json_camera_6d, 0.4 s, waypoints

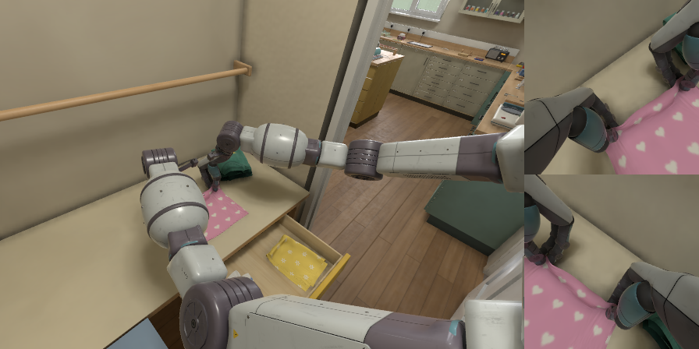R -193 50 1031, 7 89 45, -78 -23 58, 0, tips 21 51 152, 25 71 154, 5 70 153. L -321 123 911, 10 88 46, 67 28 -69, 0, tips 24 -55 151, 32 -73 155, 6 -69 153. Base. Camera 1526, 12 -78 -61
{"right": {"position": [-0.193, 0.050, 1.031], "rotation": [-0.616, 0.393, -0.682, -0.784, -0.225, 0.578], "gripper": 0.000, "thumb": [0.021, 0.051, 0.152], "index": [0.025, 0.071, 0.154], "middle": [0.005, 0.070, 0.153]}, "left": {"position": [-0.321, 0.123, 0.911], "rotation": [0.737, -0.379, 0.559, 0.668, 0.282, -0.689], "gripper": 0.000, "thumb": [0.024, -0.055, 0.151], "index": [0.032, -0.073, 0.155], "middle": [0.006, -0.069, 0.153]}, "base": [0.000, 0.000, 0.000]}

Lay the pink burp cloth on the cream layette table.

{"right": {"position": [-0.198, 0.046, 1.033], "rotation": [-0.616, 0.394, -0.682, -0.785, -0.233, 0.574], "gripper": 0.000, "thumb": [0.022, 0.043, 0.151], "index": [0.029, 0.078, 0.153], "middle": [0.006, 0.084, 0.154]}, "left": {"position": [-0.325, 0.119, 0.913], "rotation": [0.737, -0.379, 0.559, 0.668, 0.289, -0.685], "gripper": 0.000, "thumb": [0.022, -0.043, 0.150], "index": [0.030, -0.079, 0.153], "middle": [0.006, -0.081, 0.154]}, "base": [0.000, 0.000, 0.000]}
